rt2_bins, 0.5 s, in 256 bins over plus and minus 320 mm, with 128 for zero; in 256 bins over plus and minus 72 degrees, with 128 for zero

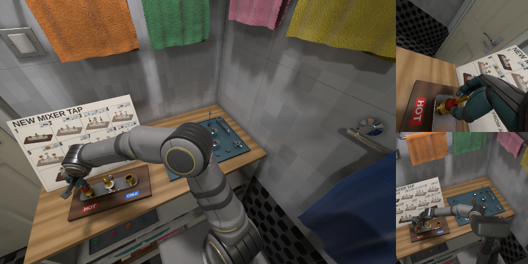R 445 370 96, -1 0 -100, 72 69 -1, 22, tips 13 21 104, 20 56 106, 5 57 106. Base. Camera 13 123 624, 65 -32 -69, -45 -90 0

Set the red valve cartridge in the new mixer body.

0 128 128 128 128 128 128 242 128 132 128 128 124 128 128 124 128 128 128 128
